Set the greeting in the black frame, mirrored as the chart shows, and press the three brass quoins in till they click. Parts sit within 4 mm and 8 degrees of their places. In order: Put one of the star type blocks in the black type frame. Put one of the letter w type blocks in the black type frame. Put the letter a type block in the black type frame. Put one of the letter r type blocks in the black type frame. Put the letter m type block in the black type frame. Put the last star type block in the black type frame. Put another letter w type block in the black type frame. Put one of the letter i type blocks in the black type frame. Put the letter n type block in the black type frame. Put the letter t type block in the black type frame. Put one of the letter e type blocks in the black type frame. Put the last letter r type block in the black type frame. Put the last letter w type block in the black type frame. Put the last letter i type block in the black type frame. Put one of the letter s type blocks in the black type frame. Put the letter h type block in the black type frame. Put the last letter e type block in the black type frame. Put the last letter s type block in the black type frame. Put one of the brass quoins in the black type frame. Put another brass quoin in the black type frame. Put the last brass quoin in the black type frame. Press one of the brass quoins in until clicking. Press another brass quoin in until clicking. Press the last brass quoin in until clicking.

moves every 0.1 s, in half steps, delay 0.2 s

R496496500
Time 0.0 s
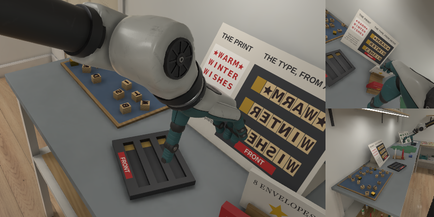C537 R519591350500600500581500559096t515488623i521606624m504606625r487607622l472604602e434510300

hold
Ri501500500r500489501l500498501
Ri502500500m501500500r500458494l502476507
Rm502500500r502436467l506446496
Rm502500500r503448447l507438468
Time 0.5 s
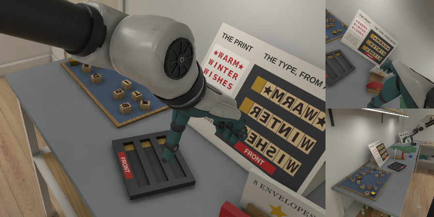C537 R519591350500600500581500559096t515488623i522605624m504606625r487591622l472598605e434509301

Ri501500500r502475456l504461454
Rl502488462
hold
Rr500501495l501501494
